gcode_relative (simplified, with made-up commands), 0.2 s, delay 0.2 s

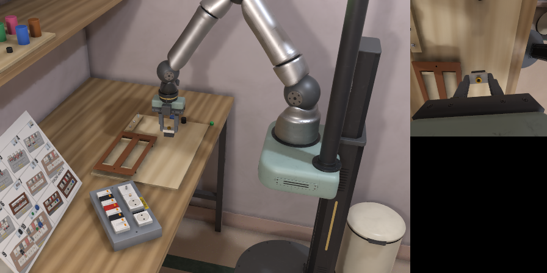R 489 5 91, 0 0 -100, -100 -10 0, 41. Base. Camera 23 1431 996, 19 -83 -53, -97 -24 2

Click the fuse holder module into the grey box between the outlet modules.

G91 G1 X-4.1 Y53.2 Z0.2 A-0.2 B0.0 C4.7 S30.8
